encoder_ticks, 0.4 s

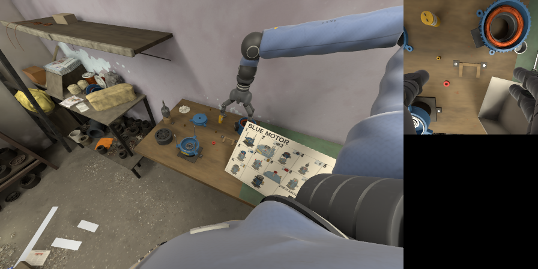R joints 122 62 -126 121 -76 8 -79, 623 -417 180, 0 1 -100, -71 -70 0, 133, tips 0 -79 177, 15 77 178, -15 76 178. Torso joints 750. Base. Head -20 49. Camera 129 -34 712, 62 -22 -76, -34 -94 0
3431,2750,610,3423,1187,2141,1147,133,0,-79,177,15,77,178,-15,76,178,750,0,0,2048,1823,2605

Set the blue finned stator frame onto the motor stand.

3432,2819,585,3351,1167,2121,1161,133,0,-78,177,15,77,178,-15,77,178,749,0,0,2048,1824,2604
